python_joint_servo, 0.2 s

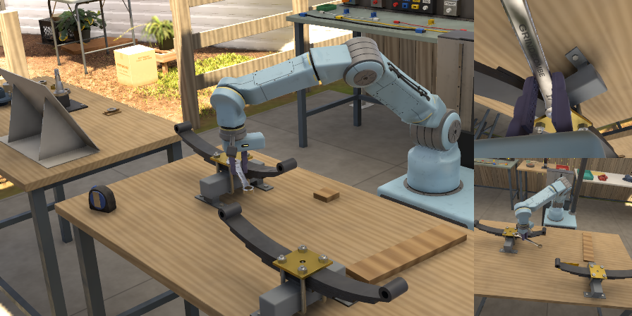R joints -6 47 -49 76 11 86 50, 619 -205 124, 0 -1 -100, 87 -49 0, 18. Torso joints 476. Camera 1645 1115 824, -57 -73 -37, -77 64 -7
arm.servo_j([-0.105, 0.828, -0.864, 1.324, 0.185, 1.501, 0.865])
arm.gripper.move(0.018)
torso.move(0.476)

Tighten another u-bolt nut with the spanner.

arm.servo_j([-0.097, 0.836, -0.866, 1.308, 0.186, 1.512, 0.876])
arm.gripper.move(0.000)
